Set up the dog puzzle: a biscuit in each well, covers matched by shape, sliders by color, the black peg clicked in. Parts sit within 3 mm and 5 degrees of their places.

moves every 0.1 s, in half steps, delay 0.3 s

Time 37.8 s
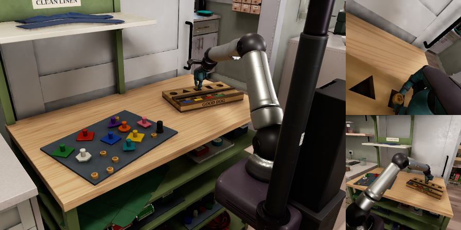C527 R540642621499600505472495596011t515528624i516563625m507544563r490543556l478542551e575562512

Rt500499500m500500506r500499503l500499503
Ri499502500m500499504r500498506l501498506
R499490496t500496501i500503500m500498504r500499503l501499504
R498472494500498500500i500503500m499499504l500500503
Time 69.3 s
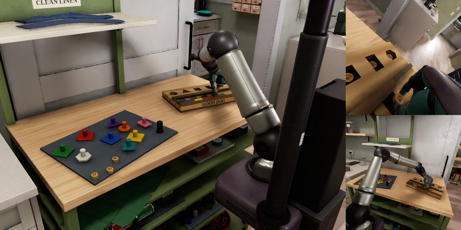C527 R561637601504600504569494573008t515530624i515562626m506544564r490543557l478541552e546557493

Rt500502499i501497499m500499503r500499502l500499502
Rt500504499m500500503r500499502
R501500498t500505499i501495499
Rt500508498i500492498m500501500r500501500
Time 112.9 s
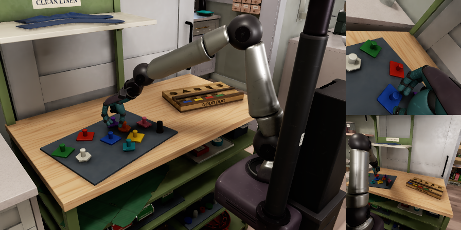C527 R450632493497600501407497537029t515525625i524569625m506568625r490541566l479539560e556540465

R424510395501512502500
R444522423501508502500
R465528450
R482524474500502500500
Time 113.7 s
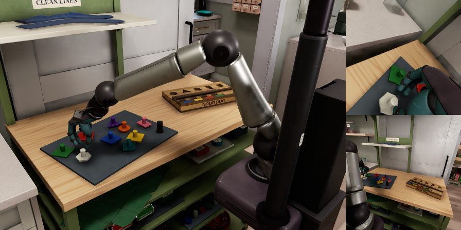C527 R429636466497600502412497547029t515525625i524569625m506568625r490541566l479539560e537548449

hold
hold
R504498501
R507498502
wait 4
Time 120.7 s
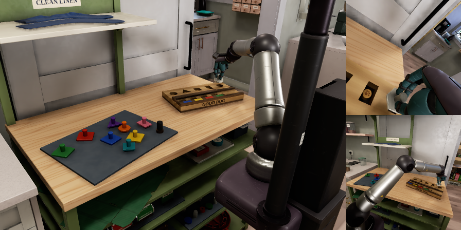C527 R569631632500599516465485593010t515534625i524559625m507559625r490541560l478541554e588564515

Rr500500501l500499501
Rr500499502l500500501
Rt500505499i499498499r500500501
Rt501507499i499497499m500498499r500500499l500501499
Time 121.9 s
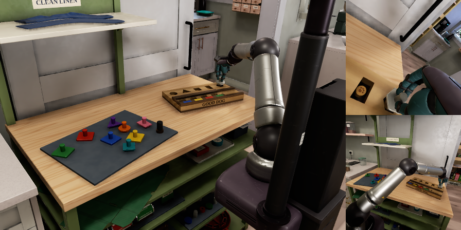C527 R572636636500599516466485593010t515534624i524559625m506559625r490541560l478541554e589567517

hold
R499504498498502501500
R500508500498504501500
R500512500
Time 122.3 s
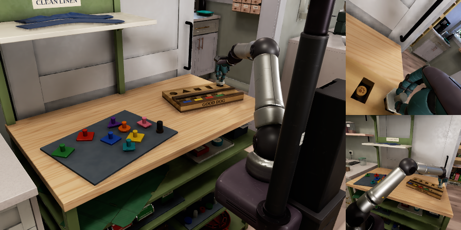C527 R572636636500599516466485593010t515534624i524559625m506559625r490541560l479541555e589567517

R502512499498504501500
R500508494t500504499i499498500m500499500
R500504492t500503499
R500504492496500501500r500500501l500499501
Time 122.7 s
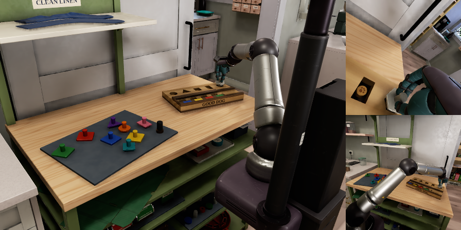C527 R572637636500599515467486593010t515534625i524559625m506559625r490541561l479541555e588568518

R499504498490500501500t500502499i500498499
R500508506482500501500m500499499r500499502l500499501
R501512510477500500500l500500501
R500510508482500501500t500505499i499498499
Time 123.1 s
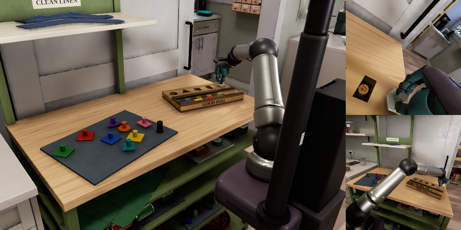C527 R572638635500599514468486594010t515534624i524559626m506559626r490541561l479540555e588568518

R501504502t501507498i499497499m500498499r500500499l501500500
Rt501508498i499496499m500497499r500501498l501501498
R501498498498500501500r500500497
Rm500496499r500500497l500501498
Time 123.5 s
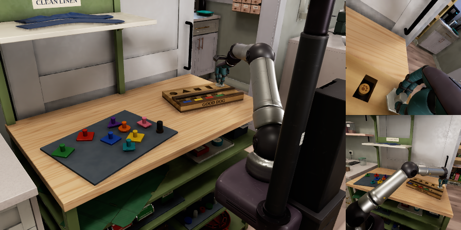C527 R572640636499600505468495595011t515534624i524559625m506559625r490540563l478540556e587574522

Rr500501497l500500498
Rm499497499r500501498l500501498
Rt500505499i499497499m500498499
Rt500502500i500499500m500499500r500499501l500500501
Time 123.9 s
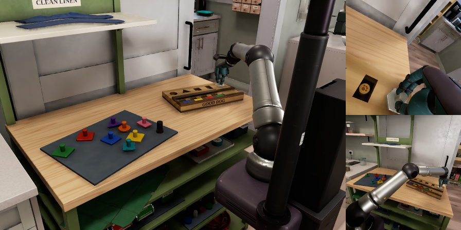C527 R572640637499600502468498595009t515535624i524559625m507559625r490541560l479541554e587575523

R499496496t500499500i500501500m501501500
Rt500497500i500503500m500503500
R499494496t500495500i500505500m500505500
R499478498t500491500i500510500m500510500r500500502l501499502
R496462493t500493500i500507500m500507500r500500504l501499504
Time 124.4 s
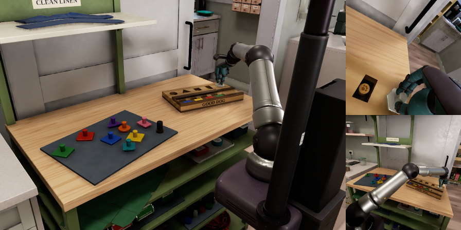C527 R572640637499600502468498595010t515534625i524559626m506559625r490541559l478541553e587575523

R477454471t500496500
R452456443r500501503l500499503
R427470413r500500502l500500502
R408480393r500500502
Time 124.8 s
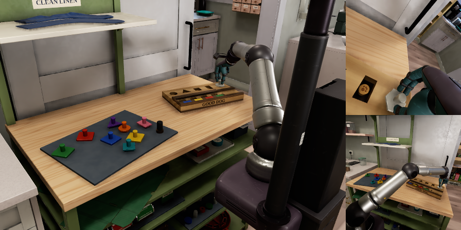C527 R572639636499600502468498595025t515527625i524567626m507567625r490540561l479540555e586575523

R401490383l500500501
R398496378500498500500
R398498378
R398498378
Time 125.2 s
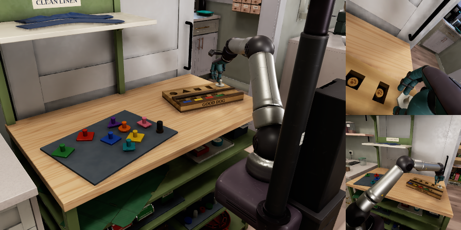C527 R563633626499600502468498595029t515525625i524569626m507569625r490541565l479540559e582563514

R396498378
R396498378
R398498380500500500500
R398498380
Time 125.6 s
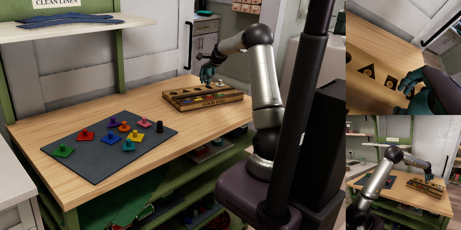C527 R549633610499600502468497595029t515525625i524569626m507569625r490541565l478539560e575551500

R398498380
R398500380
R398500380500498500500
R398500380
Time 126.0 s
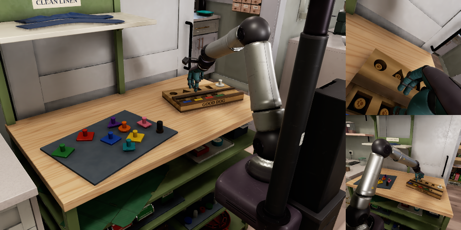C527 R530632589499600503468497595029t515525625i524569626m507569625r490541565l478539560e568544486

R398498380
R398498380
R399498382
R399498382
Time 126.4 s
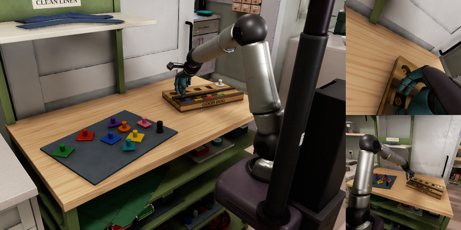C527 R514633571499600503467497594029t515525625i524569626m507569625r490541565l478539560e562541474

R399498382
R399500382
R405504388
R415508400
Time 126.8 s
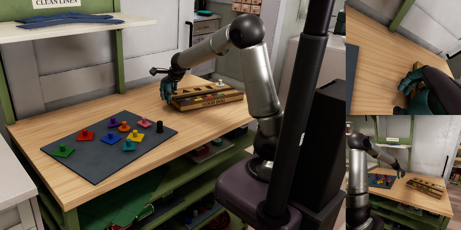C527 R498632552499600503467497594029t515525625i524569626m507569625r490541565l478539560e557540463

R436518425
R458524450
R480520473
R492512488501498502500
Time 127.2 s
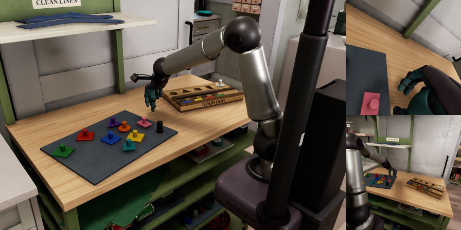C527 R482633535499600503467497594029t515525625i524569626m507569625r490541565l478539560e552540455

hold
hold
R502498499500500500500
hold
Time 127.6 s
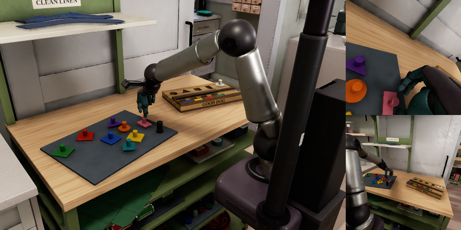C527 R477636528499600503467497594029t515525625i524569626m507569625r490541565l478539560e549542452

hold
R504512501
R504524501
R506536500
R504536501
R504530501
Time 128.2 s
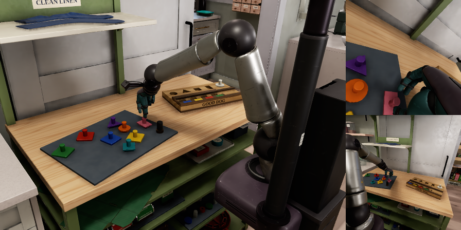C527 R476637528499600503466497594029t515525625i524569626m507569625r490541565l478539560e548542452

R504524501t500506500i500494500m500494500
Rm500490500
R504508499t500506500i500494500m500495500
R502504499t500505500i500494500m500495500
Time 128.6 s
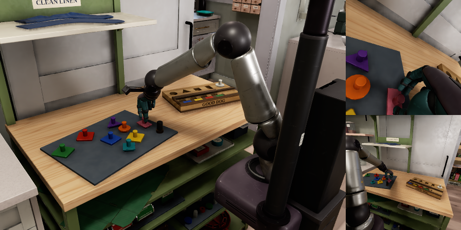C527 R477642528499600503466497594029t515525625i524569626m507569625r490541565l478539560e545543452

Rt500501500i499499500m500499500
Rt501509497i499495498m499494498l501500499
Rt502517494i498492497m499491496r500500497l501500497
Rt501513496i499494498m500493497
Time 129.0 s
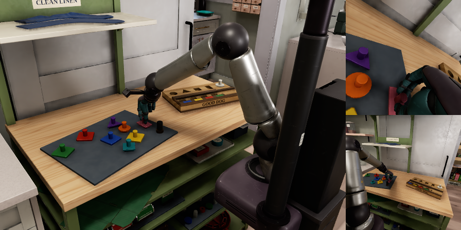C527 R477644528499600503466497594015t515532625i524562626m507561625r490541565l478539560e544544452

Rt501514496i499493498m500492497r500500497l501500497
Rt501514495i499492498r500500497l501500498
Rl500500498
Rt501513496i499494498m499493497r500500497l500500498
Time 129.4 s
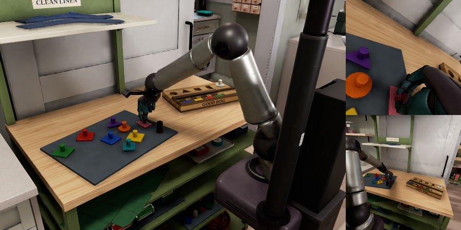C527 R477645528499600503466497594009t515535624i523559625m506558625r490541563l479539557e544544452

Rt500511496m499494497l500500498
R504498501t500510497i499495498m500495498r500501497l500501498
R507500502t500509497i499496498l500501498
hold
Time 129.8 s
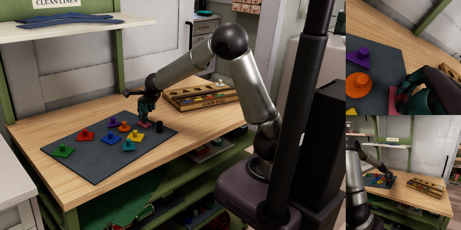C527 R477645528499600503466497594008t515535624i524558625m506558625r490540560l479539554e544544452

Ri499496499r499501499l500501499
R504498501t501510497r499501499
Rt501512496i499495498m499494497l500501499
Rr500501499
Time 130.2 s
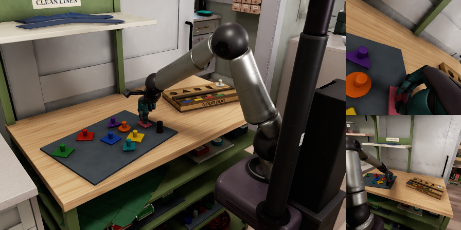C527 R477645529499600503466497594009t515535624i524559625m506558625r491541557l479540552e544544453

Rt501511497
R502490499t501513496i499494498m500493497
R502474501t501515495i499493498
R509450510502502499500
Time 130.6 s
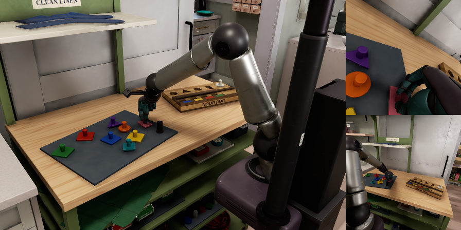C527 R477645529499600503466497594009t515535624i523559624m506558625r490543556l478542551e544544453

R522426525502504499500t501514495
R543418548502506499500
R564430577504508499500t501513496i499494498
R584452601504508499500t500512496
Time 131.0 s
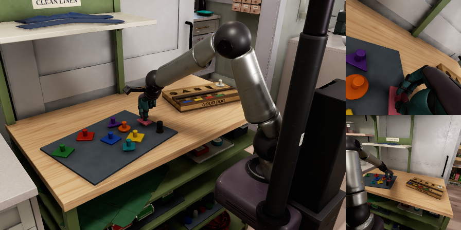C527 R477642529499600503467497594008t515535624i524558625m506558625r490543556l478542551e546543453

R594474614504510501500t500511496m500494497
R597488619504510501500
R600494621506510500500t500511497i499495499m500494498
R600498623506510498500
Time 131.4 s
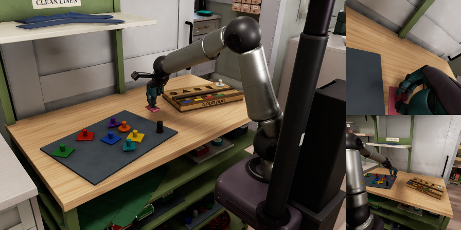C527 R487630541500600505471495595008t515535624i524558625m506558625r490543556l478542551e553540455

R602498622506510498500
R602500622506510498500t501510497m500494497
R602500622506510500500t500508498i499497499m500496498
R600498623506510500500t500505498i499498499
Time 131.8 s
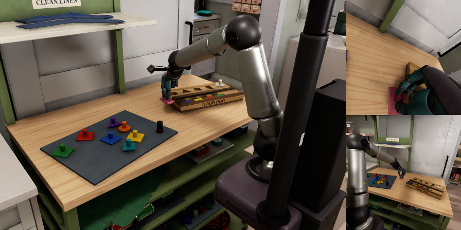C527 R500630558500600507475493597009t515535624i524558625m506558625r490543556l478542551e555540462

R600498623504510501500t500504499m499497499r500500501l500500501
R600498623504510499500t500504499i499499499
R602498622504510499500t500506498i499498499r500500502l501499502
R600498623506510498500t501508498i500497499m500496498r500500501l501500500
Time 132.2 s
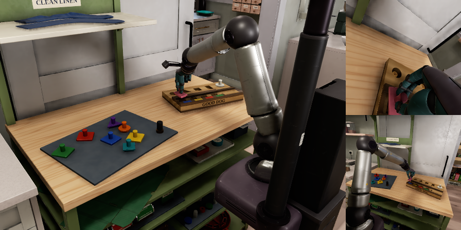C527 R518630579501599510481490598010t515534624i524558625m507558625r490543556l478542551e556542472

R600498621506510500500t501510497i500496499m500495498r500500499
R600500621506510500500t501511497i499495499
R600500621506510500500l500500499
R597506618506510500500m500494497
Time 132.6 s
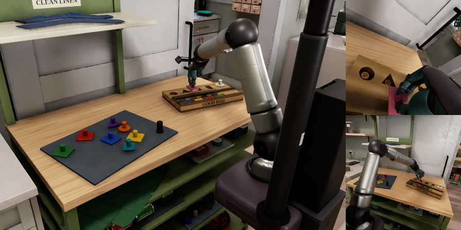C527 R533630599503599512486488598009t515534624i524559625m506558625r490543558l479541552e559546485

R590512607t500508497
R574524589504506499500t500507498i500496498m500495498
R553532560t500506499i500497499m500496499
R530534533t500507498
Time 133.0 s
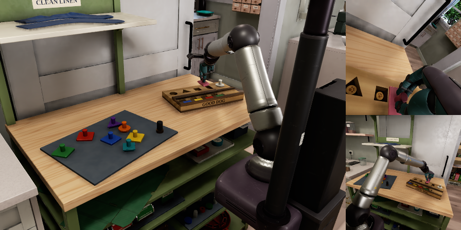C527 R548630618503599515491486599009t515535624i523559625m506558625r490542556l478542551e564553499

Rt500508497i499497499m500496498
R505510503t500506498i499497499
Rt500505499i499498499m500497498l500500501
Rt500507498i499497499m500496498r500500501
